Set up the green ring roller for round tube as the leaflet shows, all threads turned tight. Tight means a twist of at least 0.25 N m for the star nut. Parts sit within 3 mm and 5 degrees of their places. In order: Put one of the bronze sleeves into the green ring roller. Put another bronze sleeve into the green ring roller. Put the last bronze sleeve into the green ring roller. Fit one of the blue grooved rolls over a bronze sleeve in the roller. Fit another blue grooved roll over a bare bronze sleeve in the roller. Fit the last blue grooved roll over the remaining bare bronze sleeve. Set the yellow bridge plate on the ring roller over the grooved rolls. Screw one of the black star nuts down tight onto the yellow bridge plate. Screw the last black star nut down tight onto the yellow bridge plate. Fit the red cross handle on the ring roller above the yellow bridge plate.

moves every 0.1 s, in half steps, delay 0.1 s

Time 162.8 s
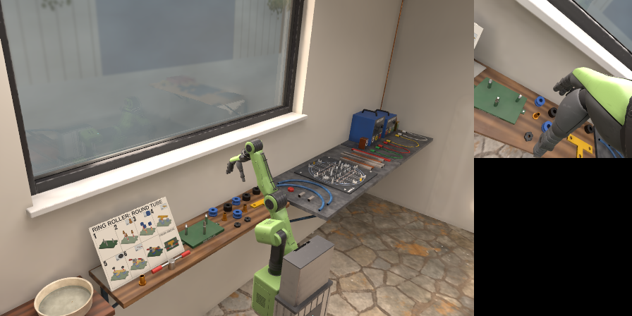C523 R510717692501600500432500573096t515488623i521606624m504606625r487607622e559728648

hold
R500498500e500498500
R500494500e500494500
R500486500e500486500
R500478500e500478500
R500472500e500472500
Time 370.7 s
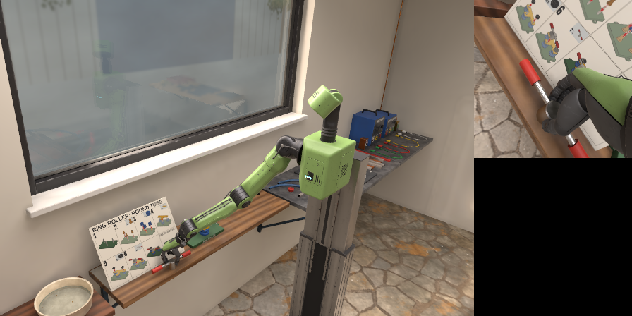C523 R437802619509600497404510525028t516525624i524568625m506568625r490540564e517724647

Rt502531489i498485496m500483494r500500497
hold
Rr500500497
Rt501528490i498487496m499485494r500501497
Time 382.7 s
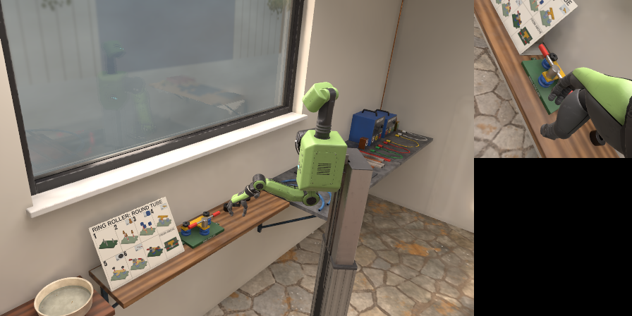C523 R518769683502600502401502515046t515516624i524577625m507578625r490540566e612739687

R504500498
hold
hold
hold
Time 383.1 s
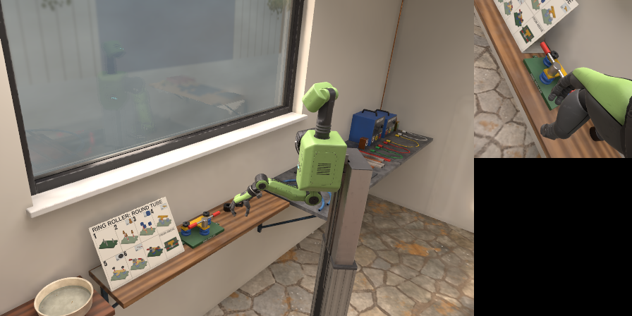C523 R519769683504600502401503515046t515516624i524577625m507578625r490540566e612739687

hold
hold
hold
hold
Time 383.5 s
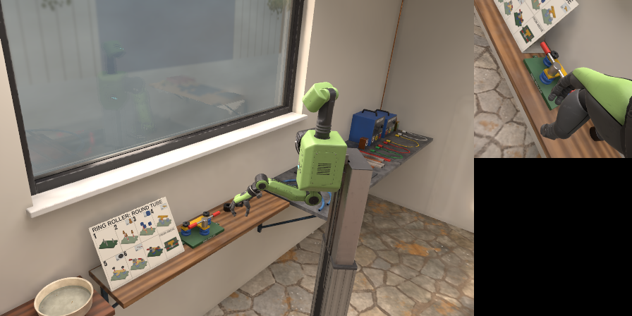C523 R519769683504600502401503515046t515516624i524577625m507578625r490540566e612739687

hold
hold
hold
hold
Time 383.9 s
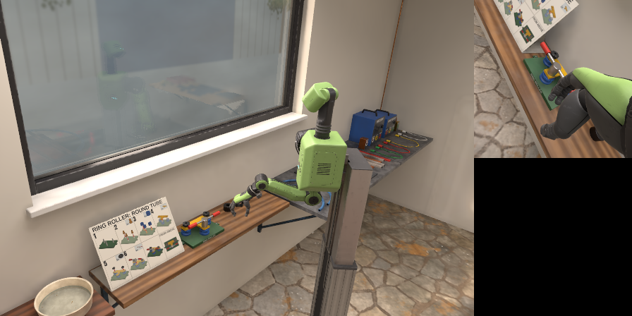C523 R519769683504600502401503515046t515516624i524577625m507578625r490540566e612739687

done
